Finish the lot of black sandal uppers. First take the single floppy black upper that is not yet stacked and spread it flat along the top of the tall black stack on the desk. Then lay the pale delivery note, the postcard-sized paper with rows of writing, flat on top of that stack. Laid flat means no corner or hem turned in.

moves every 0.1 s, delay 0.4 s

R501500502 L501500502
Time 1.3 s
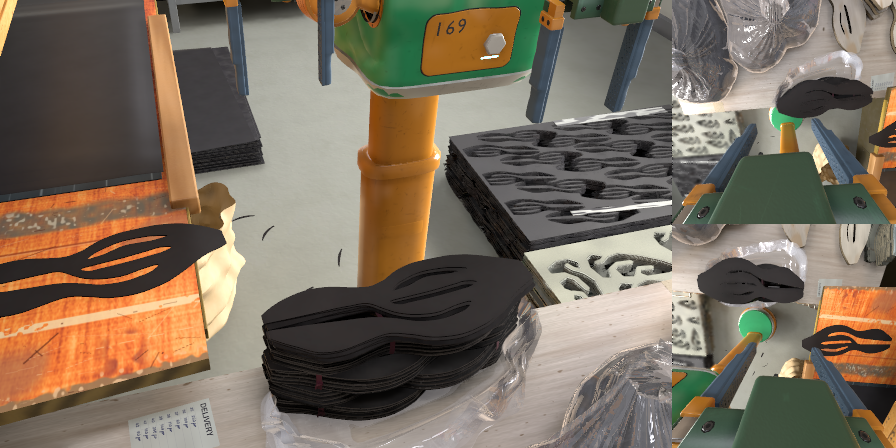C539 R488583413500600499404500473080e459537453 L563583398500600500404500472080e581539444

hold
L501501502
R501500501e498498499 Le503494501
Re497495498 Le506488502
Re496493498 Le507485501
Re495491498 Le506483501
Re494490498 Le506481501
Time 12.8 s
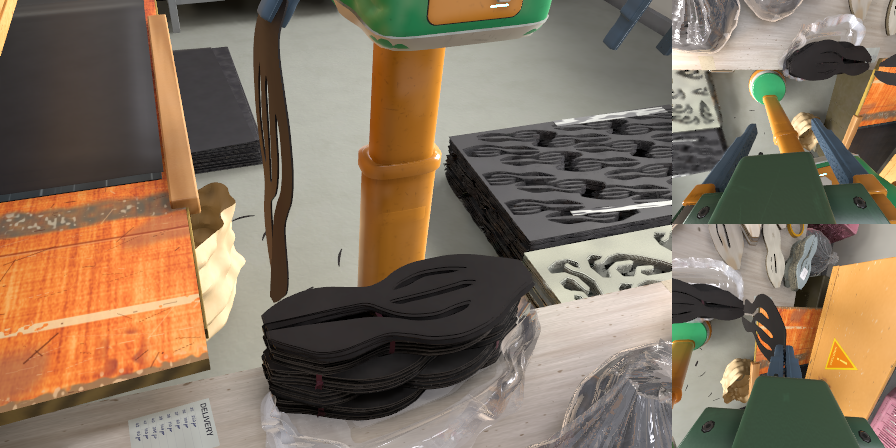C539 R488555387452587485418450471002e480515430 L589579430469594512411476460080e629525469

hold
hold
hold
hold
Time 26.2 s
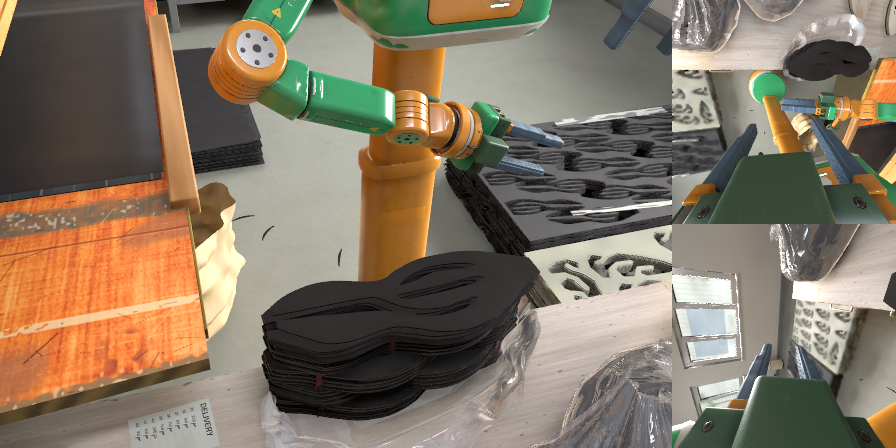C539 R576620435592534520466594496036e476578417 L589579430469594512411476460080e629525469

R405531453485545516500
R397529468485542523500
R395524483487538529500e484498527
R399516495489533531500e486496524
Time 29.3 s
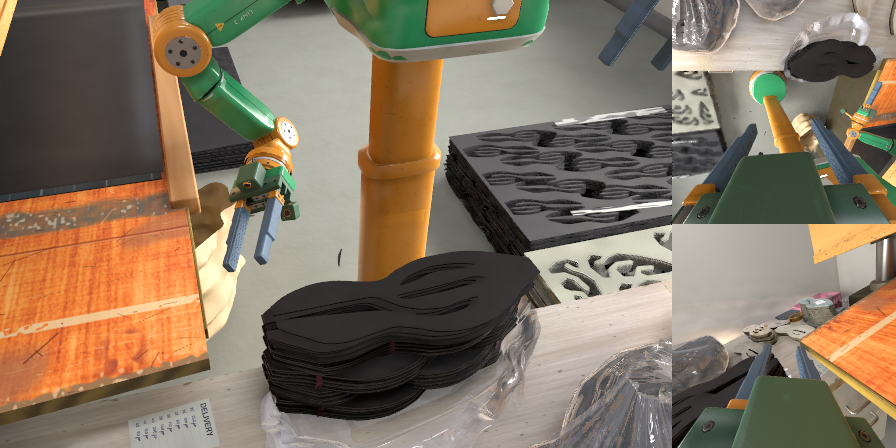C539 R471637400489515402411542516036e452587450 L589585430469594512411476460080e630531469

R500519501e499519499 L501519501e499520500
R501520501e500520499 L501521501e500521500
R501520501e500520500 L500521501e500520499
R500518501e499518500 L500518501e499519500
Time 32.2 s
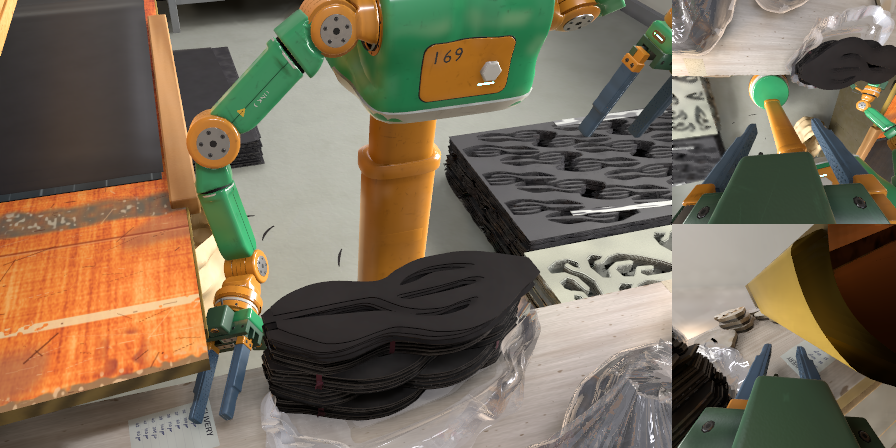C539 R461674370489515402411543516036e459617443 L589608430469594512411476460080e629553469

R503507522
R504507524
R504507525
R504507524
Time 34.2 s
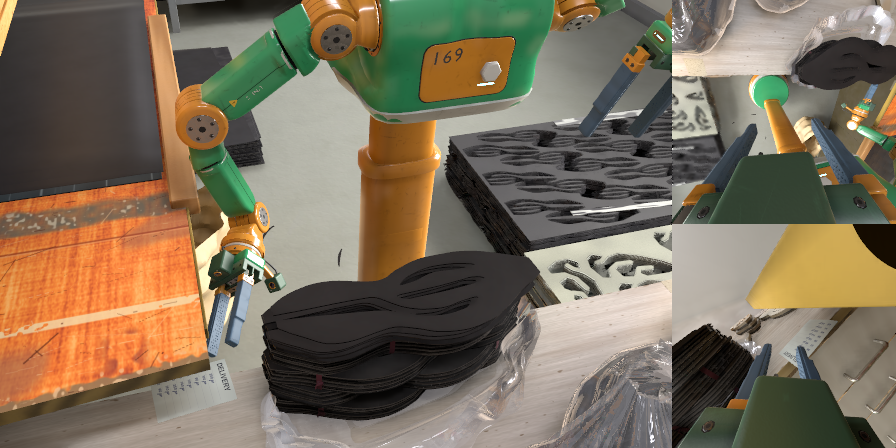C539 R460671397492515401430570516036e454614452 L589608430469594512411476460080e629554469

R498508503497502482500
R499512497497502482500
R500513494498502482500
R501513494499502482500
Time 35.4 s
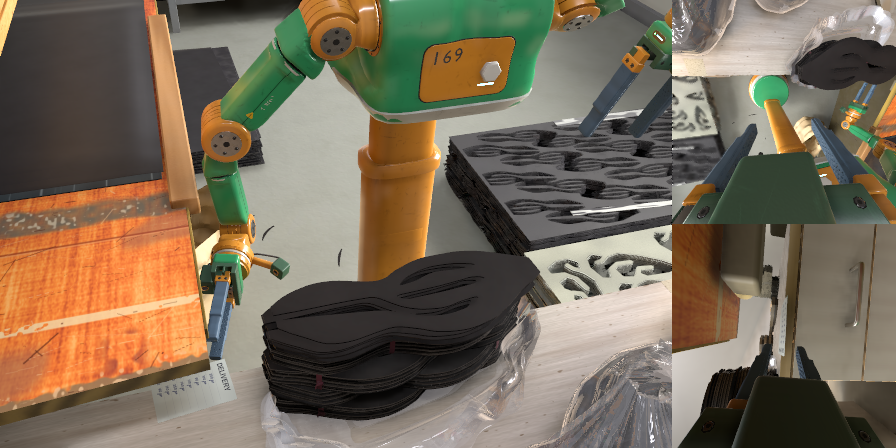C539 R456679402496509400499600509036e461624458 L589608430469594512411476460080e629554469

R500499486
R500499486
R500498487
R500499489
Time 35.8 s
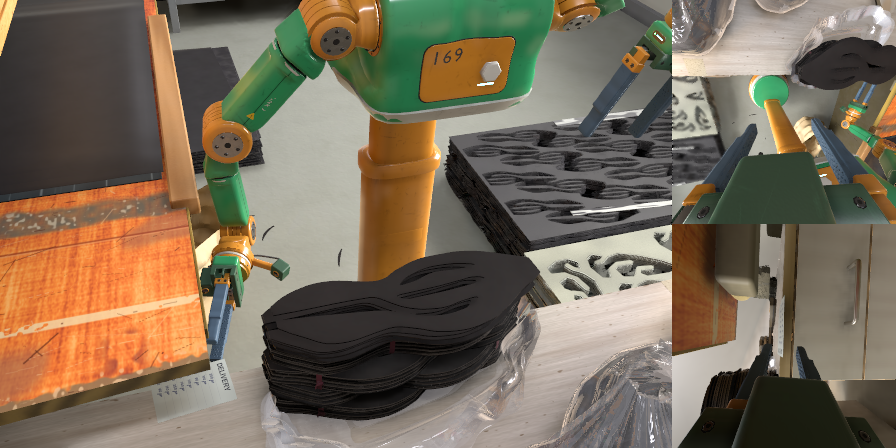C539 R456679401496510401501600510036e461624458 L589608430469594512411476460080e629554469

R500499494
hold
hold
hold
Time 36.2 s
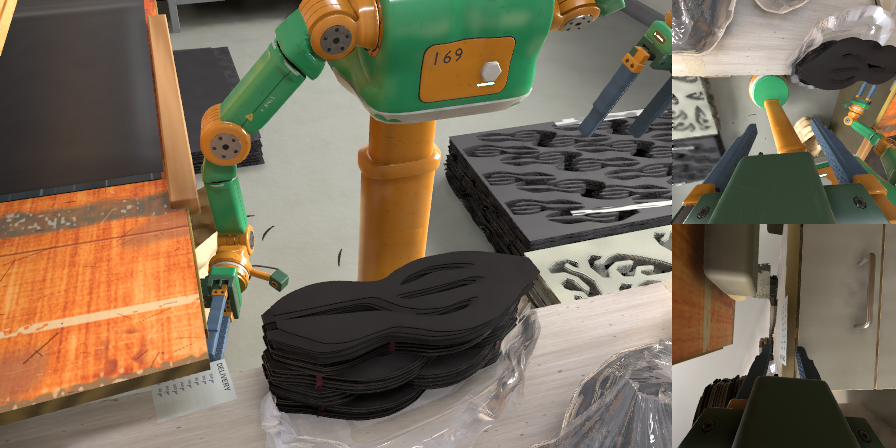C539 R456679394495510401501600510036e461623455 L589608430469594512411476460080e629554469

R500500501499500500464
hold
hold
hold
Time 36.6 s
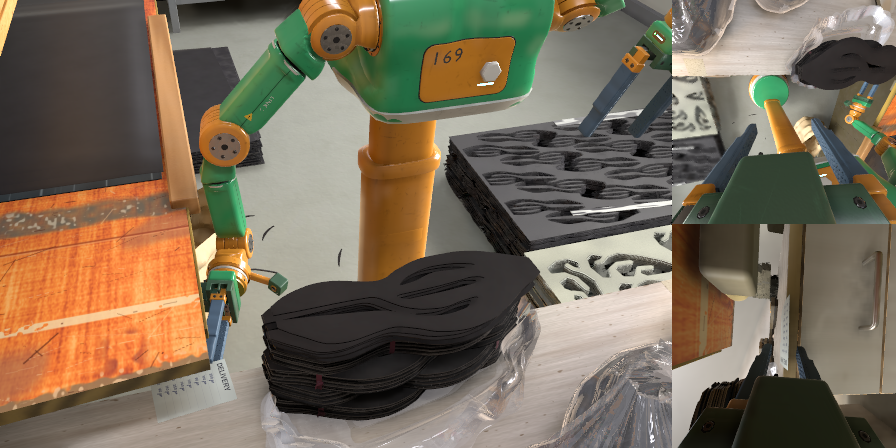C539 R456679393495510401501600510036e461623454 L589608430469594512411476460080e629554469

hold
hold
R501499503
R506496511500499500500e496495499
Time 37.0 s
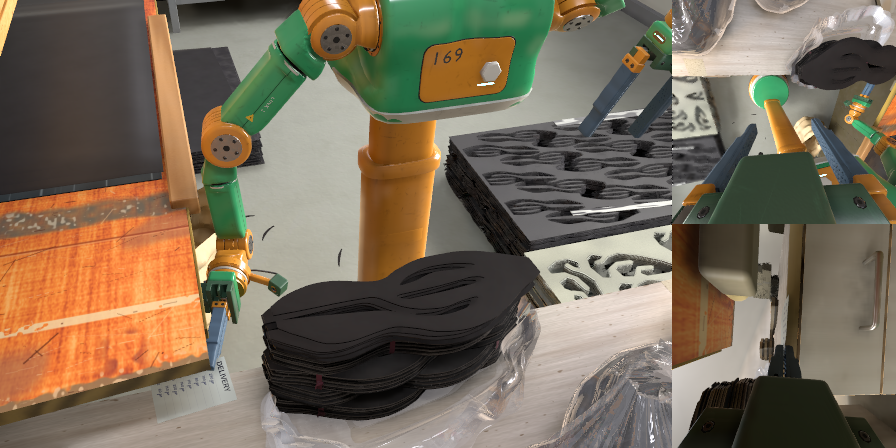C539 R456679393496509401501600509002e462624454 L589608430469594512411476460080e629554469

R511493521500498500500
R517490530500497500500
R522487537499496501500
R526485537499496501500
R529485534499495500500
R530482530499493500500
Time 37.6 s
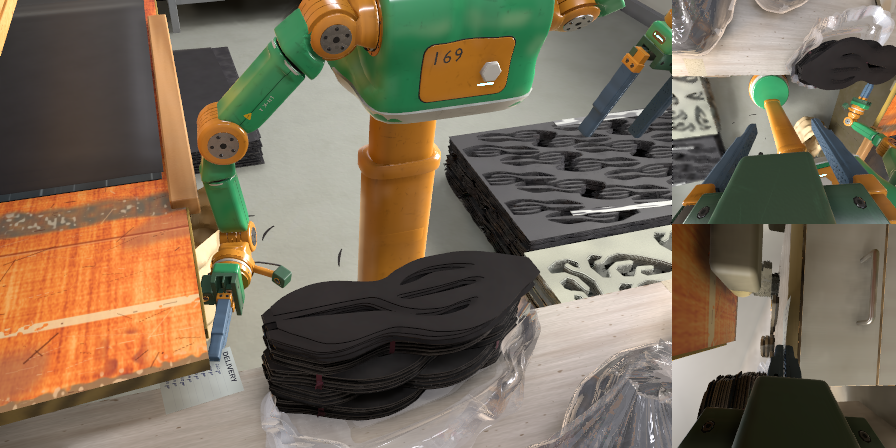C539 R458678397497510401501600510002e460622455 L589608430469594512411476460080e629554469

R529477526499491500500
R522467517499487501500
R513458507499483501500
R509454502500481501500
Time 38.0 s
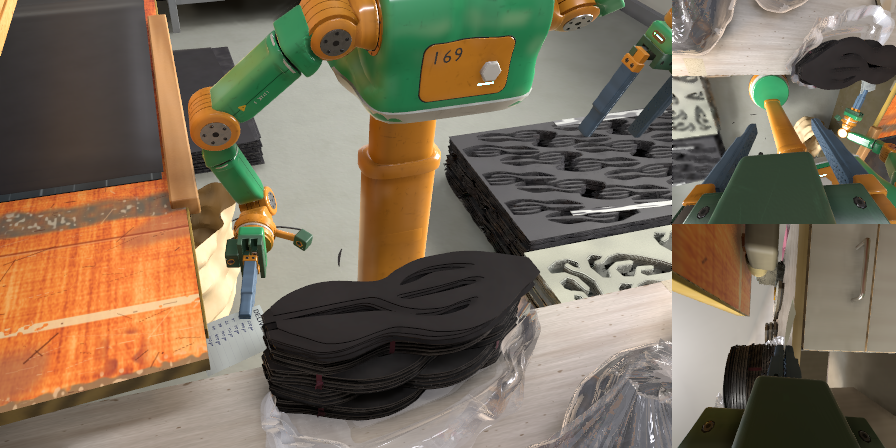C539 R469672412501511401499599511002e457619459 L589608430469594512411476460080e629554469

R508454501500481501500
R508454502499481501500
R508455502499481501500
R511458501499481501500
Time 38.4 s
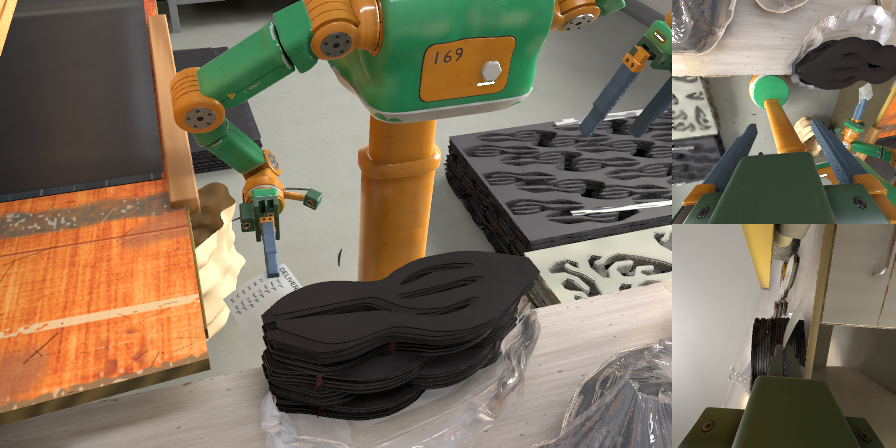C539 R478659420519513403496599512002e450609457 L589608430469594512411476460080e629554469

R514464499499481501500
R521476496500481501500
R527487493500481501500e508473492
R530492491500481501500e507478496
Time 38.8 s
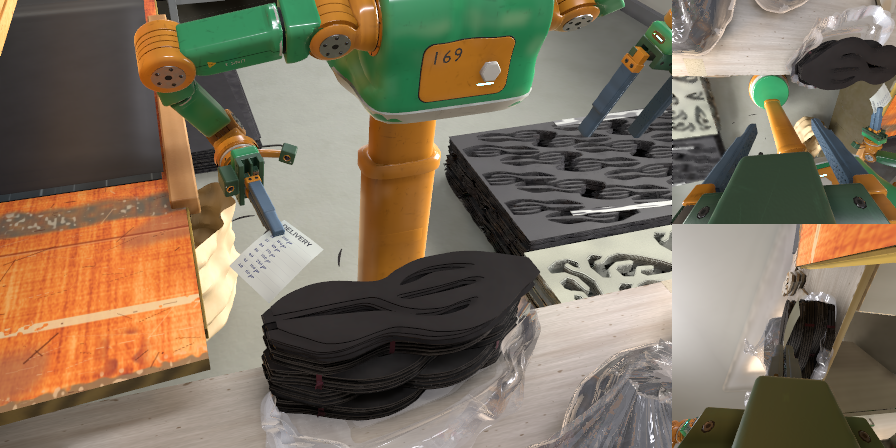C539 R482639420545516412490599513002e446587448 L589608430469594512411476460080e629554469

R530494490501482501500e508480495
R530495490501482501500e508483494
R530495490501482502500e509485493
R530495490501482502500
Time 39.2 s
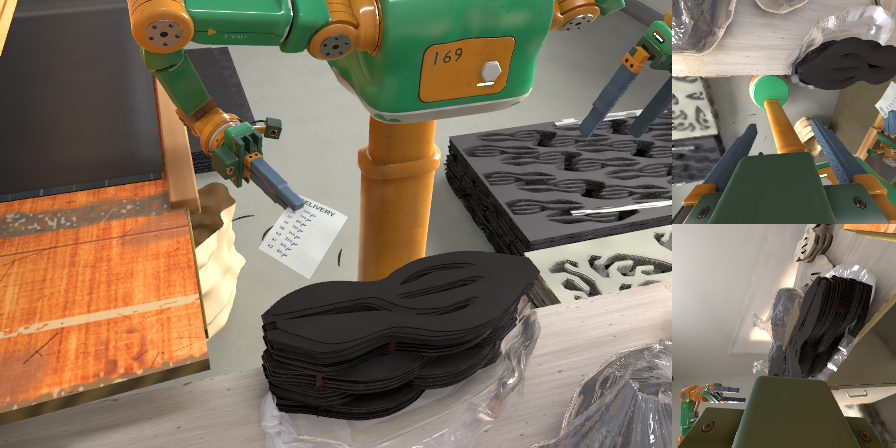C539 R491628417567518428486598511002e449572442 L589608430469594512411476460080e629554469

R530496490501482503500
R531498489502483505500
R533500487502485508500
R533503487502487510500
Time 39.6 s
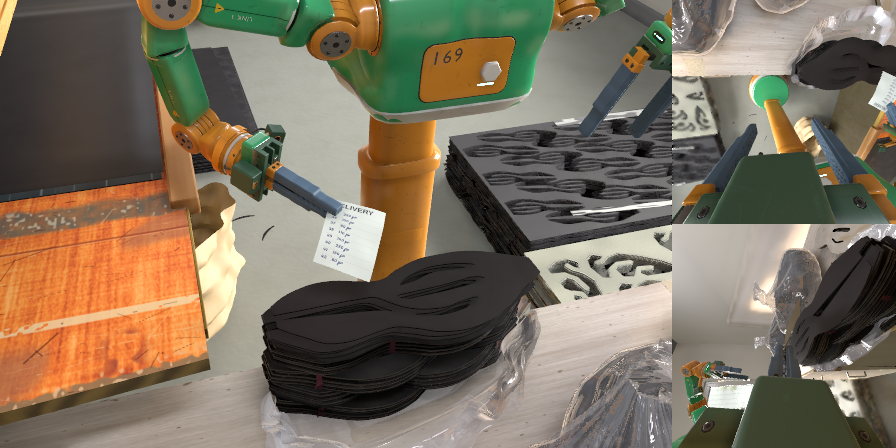C539 R504626413584520450482598508002e453564439 L589608430469594512411476460080e629554469

R531504487503488510500e517492481
R525504489502491509500
R518503492501494507500
R509501496
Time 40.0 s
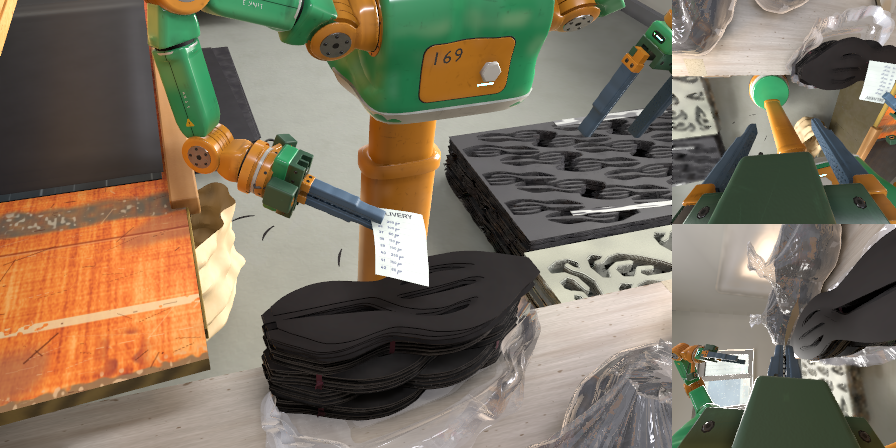C539 R519626408593528474473596506002e456560435 L589608430469594512411476460080e629554469

hold
hold
hold
hold
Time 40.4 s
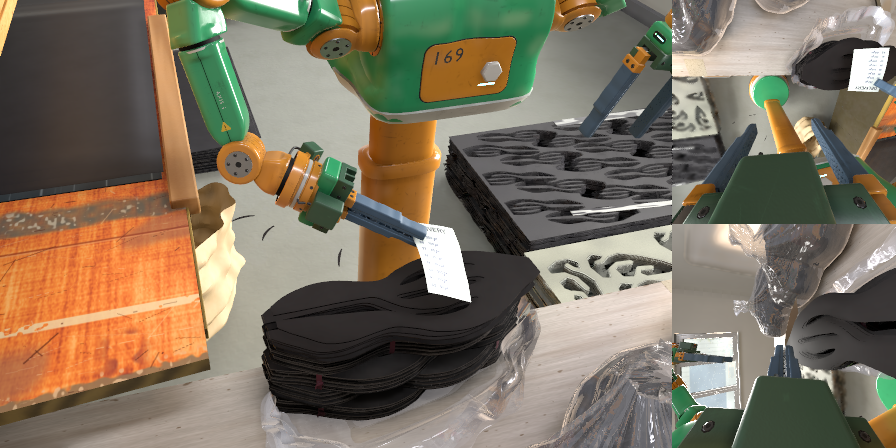C539 R530628403591540490460592504002e463558428 L589608430469594512411476460080e629553469

R510501504
R517504507500500502500
R512511508500500506500
R504517506501499510500
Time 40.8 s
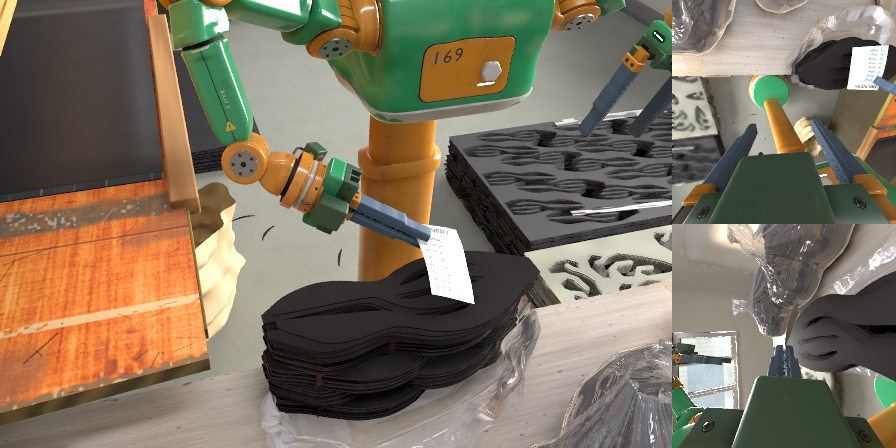C539 R531628403591541490460591504002e464558428 L589608430469594512411476460080e630553469

R497521504502500513500
R494522503502500514500
R494518503501500512500
R495512503501500508500
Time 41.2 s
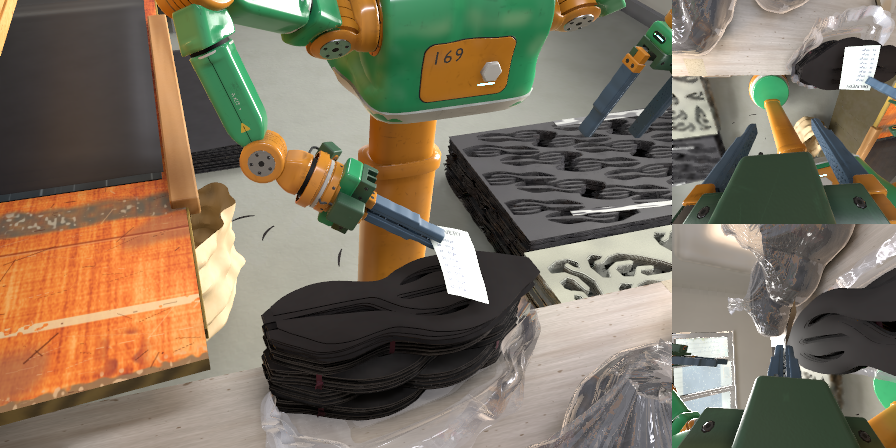C539 R535630405589544490456590504002e463559427 L589608430469594512411476460080e629553469

R497506502500500504500
hold
hold
hold
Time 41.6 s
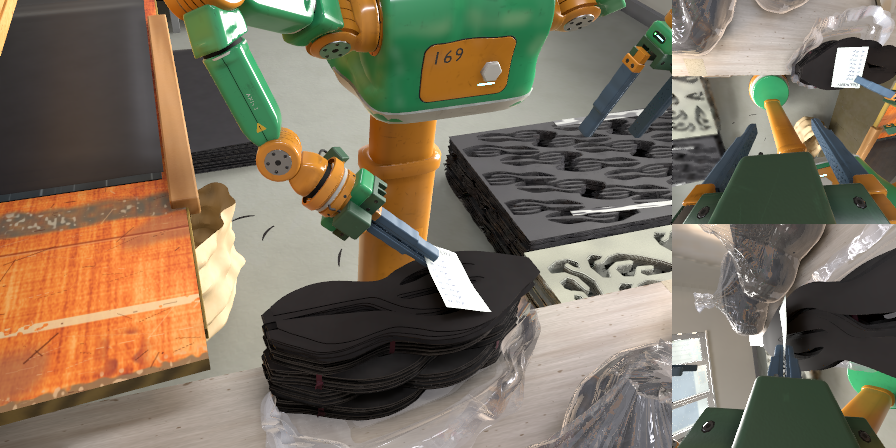C539 R534638406581559492442581506002e467558425 L589608430469594512411476460080e629553469

R500500501500500500517
hold
hold
hold
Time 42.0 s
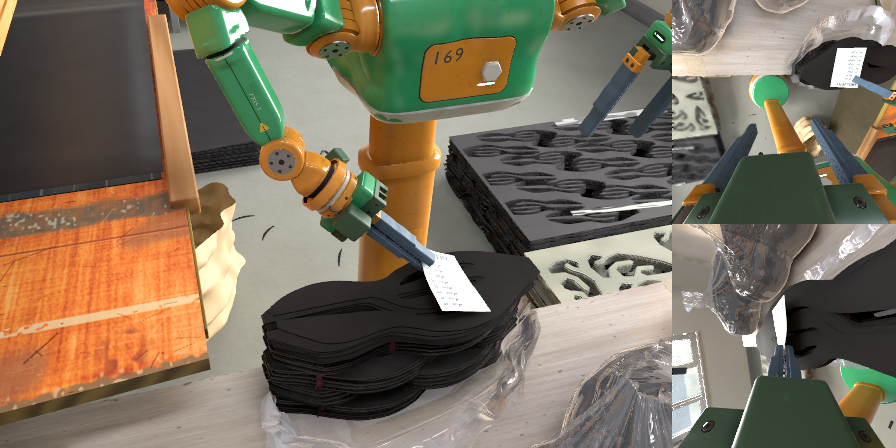C539 R533641406577563492437578506002e467558425 L589608430469594512411476460080e629553469

R495499502
R485498503
R476496503e497492509
R471493504e495490513
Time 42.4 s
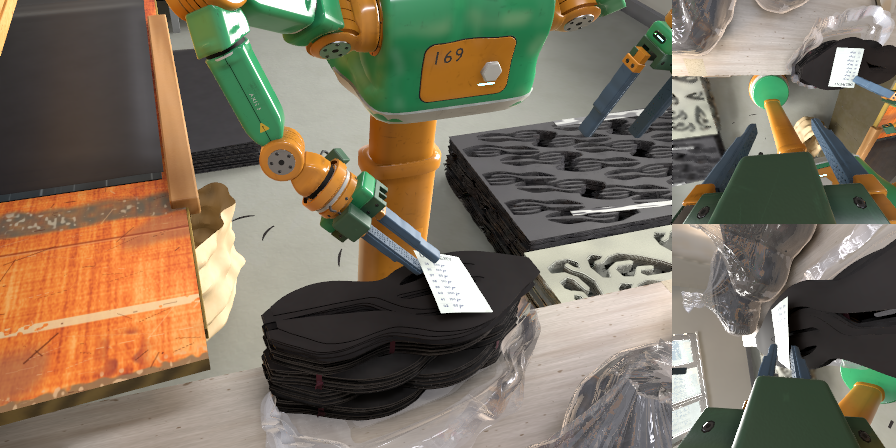C539 R533641406577563492437578506019e467558425 L589608430469594512411476460080e629553469

R470486505e497486517
R471476504e499481523
R475473504e499482524
R480478504500500500500e499487520
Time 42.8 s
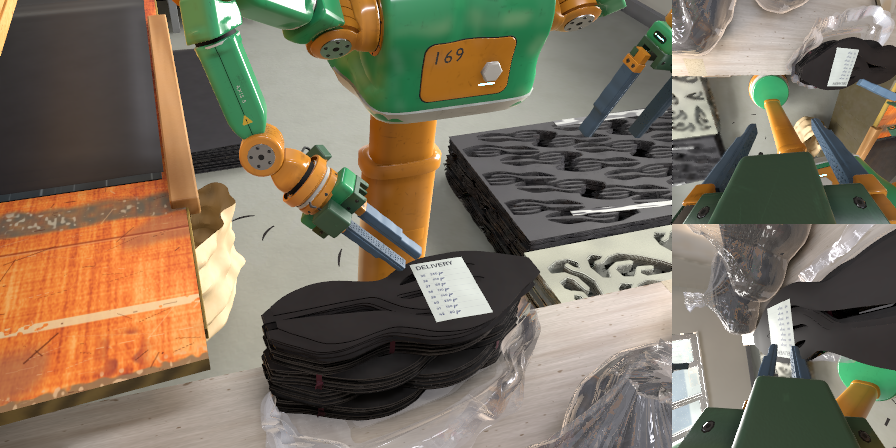C539 R525639407577563492438578506019e466555427 L589608430469594512411476460080e630553469

R487485503e500493513
hold
hold
hold
